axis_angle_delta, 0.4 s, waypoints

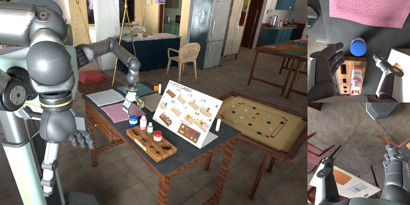R 410 -434 1220, 0 0 -100, 0 100 0, 126, tips 0 -75 145, 23 74 147, 0 74 147, -23 74 147. L 347 388 903, 1 0 -100, 68 73 1, 75, tips 0 47 145, 23 -45 147, 0 -46 147, -23 -46 147. Base. Camera 654 -764 1565, -13 88 -45, 98 17 4

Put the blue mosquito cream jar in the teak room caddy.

right position: 0.0 0.0 0.0; rotation: -0.12 0.99 0.05 0.1
left position: 0.0 -0.2 -5.3; rotation: 0.00 0.38 0.93 0.5; gripper: 7.6; thumb: 0.0 0.0 0.0; index: 0.0 0.0 0.0; middle: 0.0 -0.1 0.0; ring: 0.0 0.0 0.0
base: 0.0 0.0 0.0
